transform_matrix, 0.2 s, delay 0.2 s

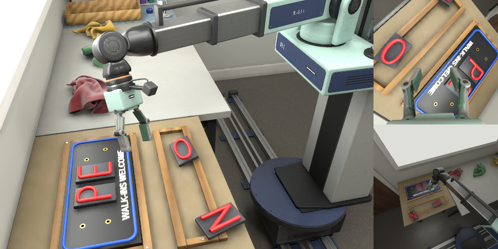R 709 328 887, -14 43 -89, 71 67 22, 64. Camera 718 991 1398, -16 -80 -58, -98 21 -1
matrix: -0.692 0.707 -0.143 0.709 0.598 0.673 0.435 0.328 0.404 0.215 -0.889 0.887; gripper: 0.064

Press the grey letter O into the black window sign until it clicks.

matrix: -0.016 0.980 -0.200 0.620 0.638 0.164 0.753 0.311 0.770 -0.115 -0.627 0.894
